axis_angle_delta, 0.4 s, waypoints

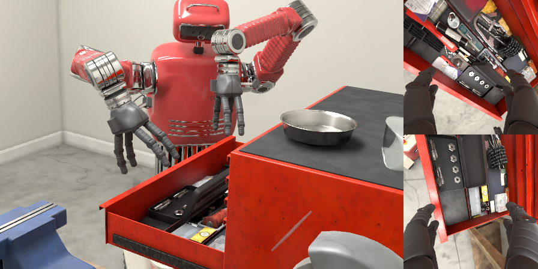R 761 -271 186, 16 41 -90, 73 56 39, 126, tips 18 -74 146, 18 74 147, -18 74 147, -18 -74 147. L 583 -23 203, 21 -1 -98, 98 -5 21, 126, tips 18 74 146, 18 -74 147, -18 -74 147, -18 74 147. Camera 1943 -449 658, -92 24 -32, 24 97 4

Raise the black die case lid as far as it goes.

done
